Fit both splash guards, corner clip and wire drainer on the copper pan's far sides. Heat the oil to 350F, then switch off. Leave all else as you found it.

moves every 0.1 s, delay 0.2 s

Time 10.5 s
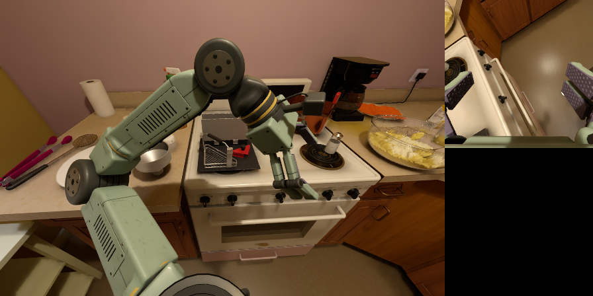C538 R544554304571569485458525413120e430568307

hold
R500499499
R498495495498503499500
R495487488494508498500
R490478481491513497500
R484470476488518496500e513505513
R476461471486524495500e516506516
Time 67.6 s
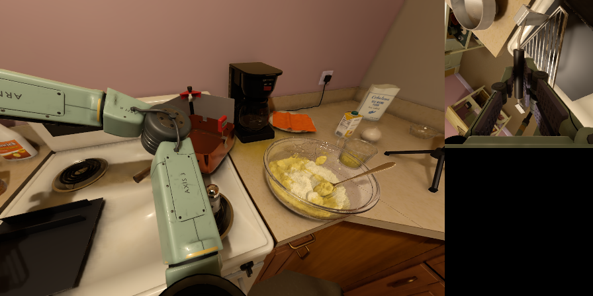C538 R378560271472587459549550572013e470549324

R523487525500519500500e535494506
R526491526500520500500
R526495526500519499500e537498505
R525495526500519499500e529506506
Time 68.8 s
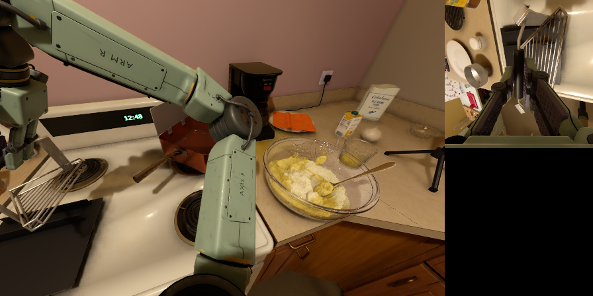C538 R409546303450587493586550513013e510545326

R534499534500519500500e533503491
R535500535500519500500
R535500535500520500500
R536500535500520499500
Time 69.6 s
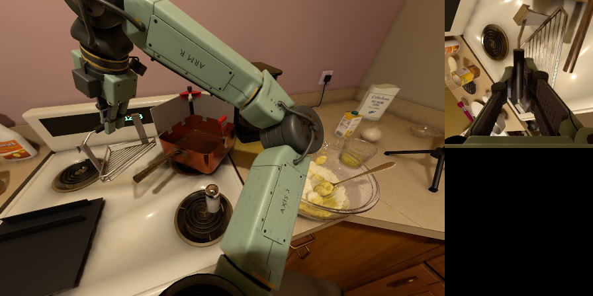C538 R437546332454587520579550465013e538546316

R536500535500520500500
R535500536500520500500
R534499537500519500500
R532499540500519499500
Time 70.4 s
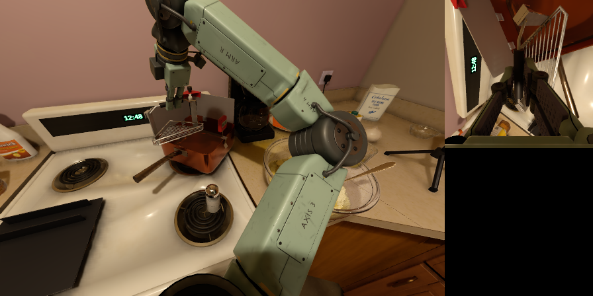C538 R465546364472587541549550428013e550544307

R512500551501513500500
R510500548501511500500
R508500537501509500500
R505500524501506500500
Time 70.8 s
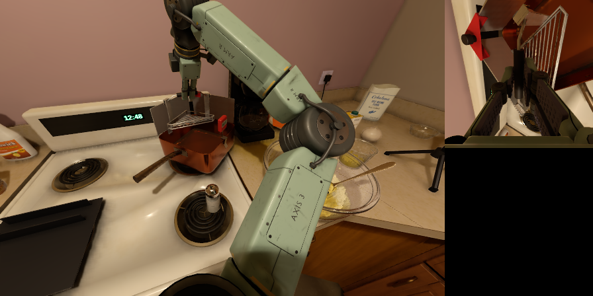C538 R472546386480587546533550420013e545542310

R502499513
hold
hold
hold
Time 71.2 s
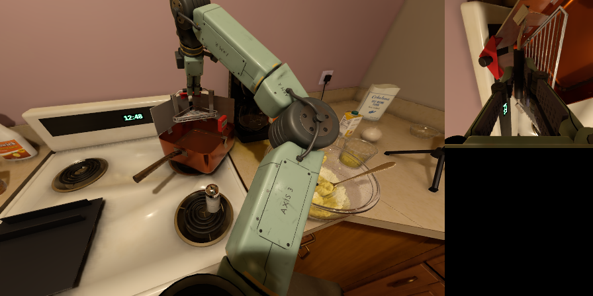C538 R474546395484587547527550418013e540541312

hold
hold
R497500508
R494500516500501500500
R493501520
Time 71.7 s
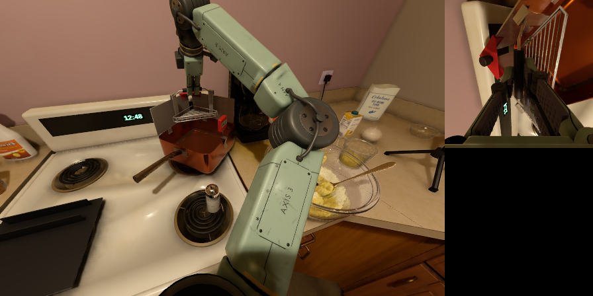C538 R474546395484586548528550418013e540541312

R493501519
R496504513
R498508506
R500511502
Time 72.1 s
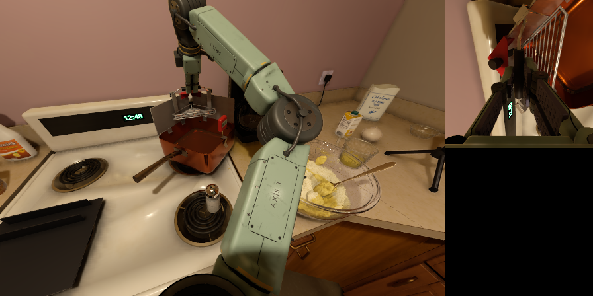C538 R472547402484587547527550418013e533541316

R500511500
R500511500
R500510500
R500509500
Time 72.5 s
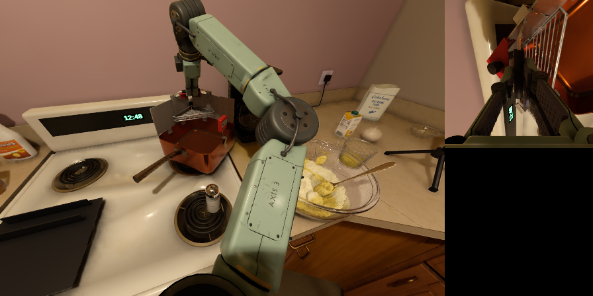C538 R471551404484586548527550418013e534543317

R500508500
R500508501
hold
hold
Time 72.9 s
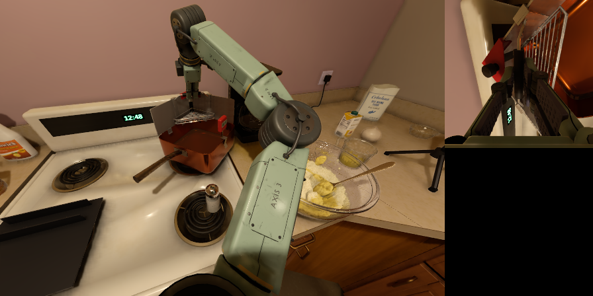C538 R471553404484586549527551418013e536544317

R499504501
R499501500499500500521
R499500500
hold
R500499499
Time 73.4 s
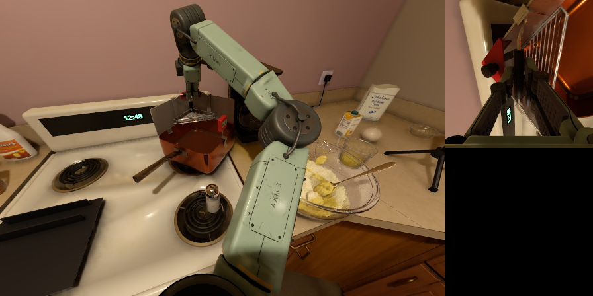C538 R471553404484586548527550418016e535544317

hold
hold
R501499500
R502493497
R503486493
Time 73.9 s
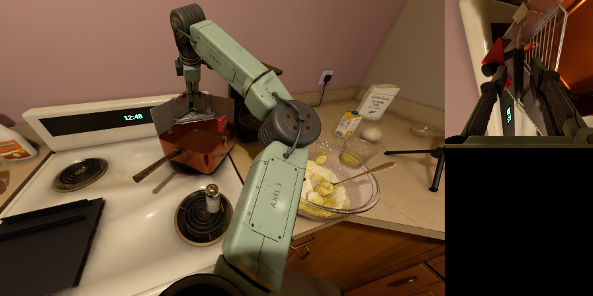C538 R471553403484586548527550418034e536544317

R503479488
R504476486e499491496
R504479488
R503485492
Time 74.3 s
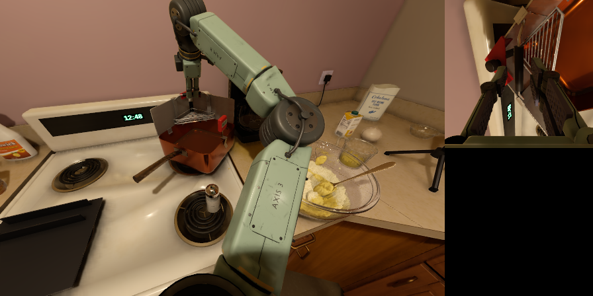C538 R472548401484586548527550418034e536541315

R502492496
hold
hold
hold
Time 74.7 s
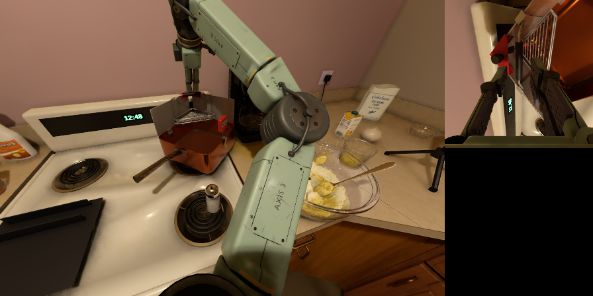C538 R473541397484586548527550418034e535539314

B498500500
B492501500
B483503500
B473505500
B464506500
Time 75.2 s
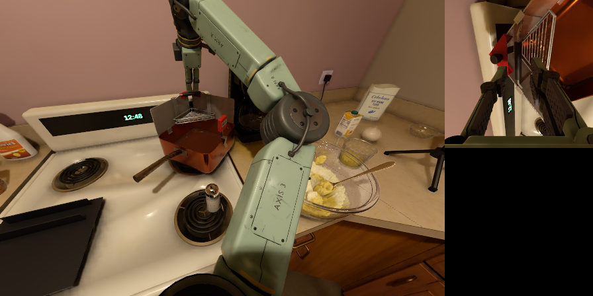C538 R473542397484586548527550418034e536539313

B456507500
B449508500
B443509500
B438510500
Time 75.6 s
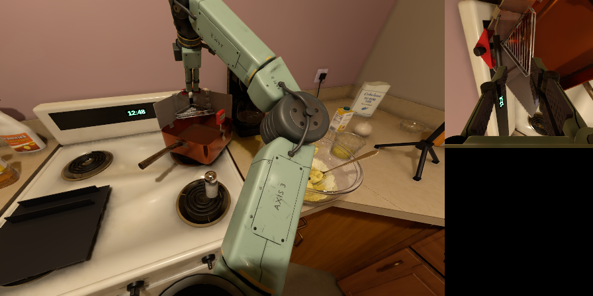C538 R471540395484586548526550418034e533537312

B434511500
B432512500
B429512500
B428512500
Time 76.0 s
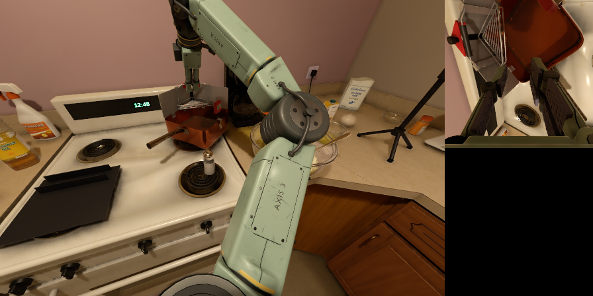C538 R472543391484586548528550418034e535540308

R500498498 B430511500
B431511500
B434511500
B439510500
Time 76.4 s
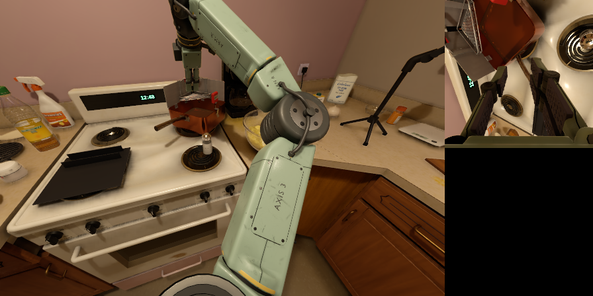C538 R470535396484586548528550418034e533532313

B443509500
B450508500
B459507500
B466506500
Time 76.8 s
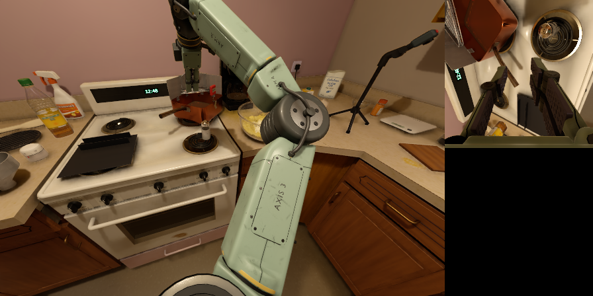C538 R472543396484586548527550418034e535540313

B475504500
B484502500
B493501500
hold
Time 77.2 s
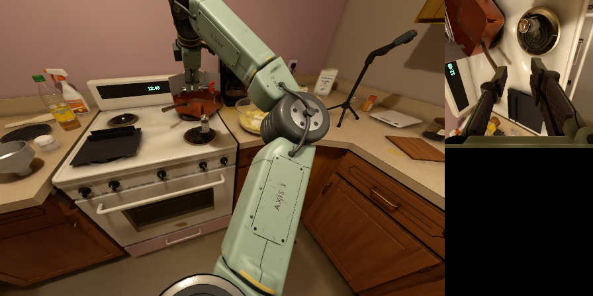C538 R470538396484586548527551418034e533535313

hold
hold
hold
hold
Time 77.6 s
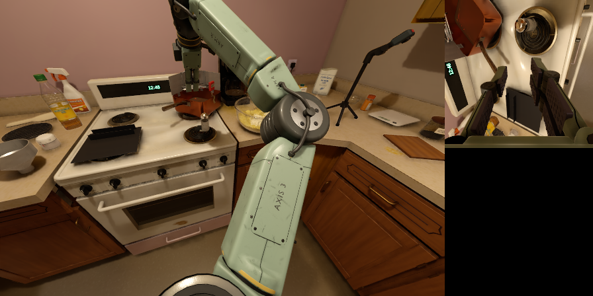C539 R472543393484586548527550418034e534540309

hold
R504505498502498498500
R508511496504495496500
R514519493506492493500
R517523491507490491500
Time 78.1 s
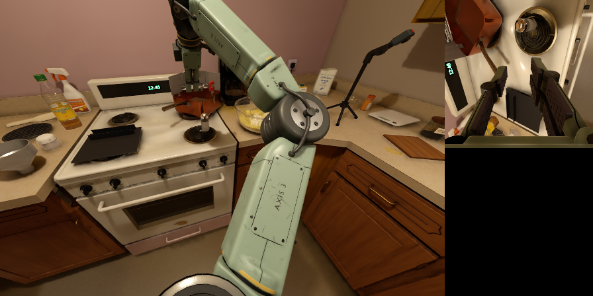C539 R472543392484586548528551419034e535541309

R520527490508488489500
R520527490508487489500
R520527490508488489500
R520527490509488489500
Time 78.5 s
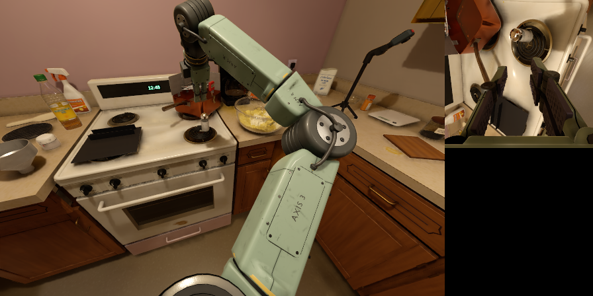C539 R479553389488582555545554429034e547546304

R520528490509487489500
R520527490508488489500
R520528490508488489500
R520528489508488489500
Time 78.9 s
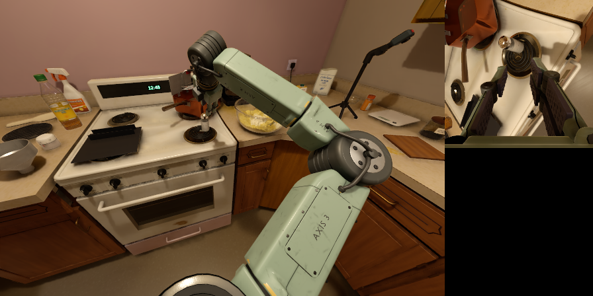C539 R488564385490576564565554447034e560554296

R520527490508488489500
R520527490509487489500
R520527490509487489500
R520528490508488489500
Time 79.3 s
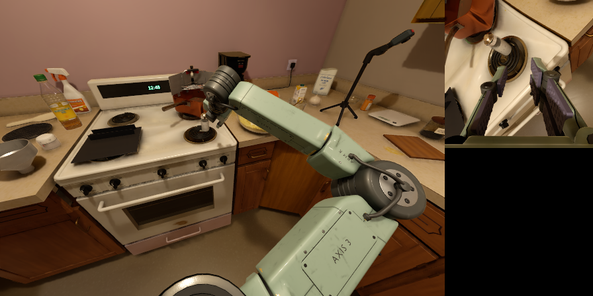C539 R496576380490570571581547466034e571564286

R519530490508488489500
R518531491509488489500
R517535492509487489500
R514538493508487489500
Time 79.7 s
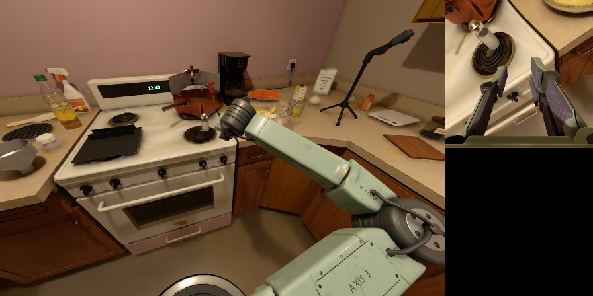C539 R504587376487562577592536487034e579575274

R511543494508488489500
R507546497508489490500
R503550500508489491500
R500551502507490491500e498534483
